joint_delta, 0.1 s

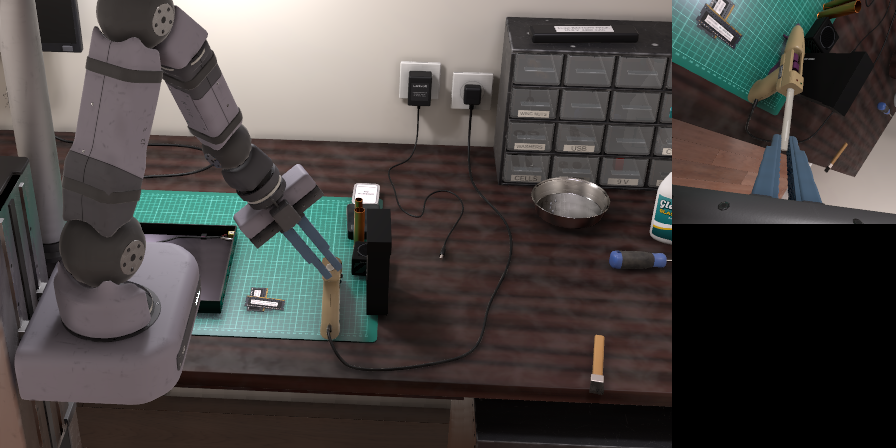R joints -61 13 141 96 -24 25, 333 265 164, 53 12 -84, 75 39 53, 9. Torso joints 804. Camera 418 -1163 1175, -4 84 -55, 100 6 1

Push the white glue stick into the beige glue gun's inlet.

R495511493495498511491
